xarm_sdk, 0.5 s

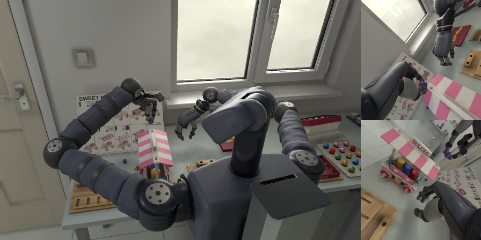R 541 -21 162, 0 1 -100, 9 100 1, 22, tips 15 28 125, 23 66 125, 6 65 125, -10 40 66, -22 39 59. L 545 138 279, 4 -3 -100, -79 60 -5, 4, tips 16 -34 124, 16 -60 125, 7 -45 63, -10 -43 56, -22 -42 51. Base. Camera -391 323 868, 81 -27 -53, -30 -95 2
right.set_servo_cartesian([540.8, -20.9, 162.4, 179.6, -0.2, 174.7])
right.set_gripper_position(197)
right.move_thumb(14.9, 28.2, 124.5)
right.move_index(23.2, 65.7, 125.4)
right.move_middle(6.5, 65.4, 125.3)
right.move_ring(-9.8, 40.1, 65.8)
right.move_little(-21.6, 39.3, 59.3)
left.set_servo_cartesian([545.4, 138.5, 278.8, -177.1, -0.2, -127.3])
left.set_gripper_position(31)
left.move_thumb(15.8, -33.8, 124.2)
left.move_index(16.2, -60.0, 125.3)
left.move_middle(6.9, -44.6, 62.9)
left.move_ring(-10.3, -43.1, 56.0)
left.move_little(-22.1, -42.1, 51.3)
base.move(0.0, 0.0, 0.0)

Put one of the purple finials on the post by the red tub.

right.set_servo_cartesian([540.7, -20.0, 162.4, 179.6, -0.2, 174.7])
right.set_gripper_position(196)
right.move_thumb(15.2, 27.6, 124.5)
right.move_index(23.3, 65.6, 125.4)
right.move_middle(6.4, 64.9, 125.2)
right.move_ring(-9.9, 40.2, 65.7)
right.move_little(-21.4, 39.6, 59.0)
left.set_servo_cartesian([546.7, 135.9, 253.4, -176.8, -0.2, -127.3])
left.set_gripper_position(0)
left.move_thumb(17.8, -44.7, 121.1)
left.move_index(17.5, -50.0, 122.2)
left.move_middle(6.8, -44.1, 63.6)
left.move_ring(-10.6, -42.7, 55.6)
left.move_little(-21.7, -42.1, 51.2)
base.move(-0.2, 0.0, 0.0)
